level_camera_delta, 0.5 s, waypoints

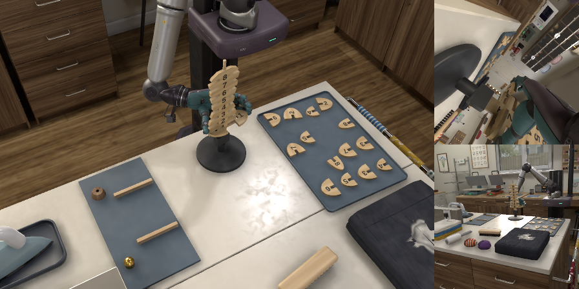R 47 937 900, 57 3 -82, 82 5 57, 96, tips 16 -27 114, 21 123 113, 4 120 116, -12 118 116, -29 114 95. Base. Camera 1950, 1 75 66, 100 -1 0

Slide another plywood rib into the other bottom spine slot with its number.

R496500499499500500500t499513506i500484508m500494503r500496502l500497503 B500499500
